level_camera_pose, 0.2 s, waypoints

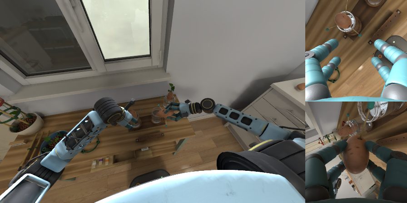R 94 531 336, -84 52 15, 44 82 -36, 27, tips 19 -21 130, 19 22 130, -19 21 130, -19 -19 130. L -132 481 265, 5 93 36, 78 19 -60, 60, tips 19 38 131, 19 -38 131, -19 -38 131, -19 38 131. Base. Camera 766, 0 78 62, 100 0 0
R524633334416552515544582464027t500500500i500500500m500500500r500500500 L467620316505593536578519440060t500500500i500500500m500500500r500500500 B500500500

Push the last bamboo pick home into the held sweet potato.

R522628344439579511568559456011t498525489i505461477m505462477r505535479 L449624313497593537578526442060t500501500r500501500
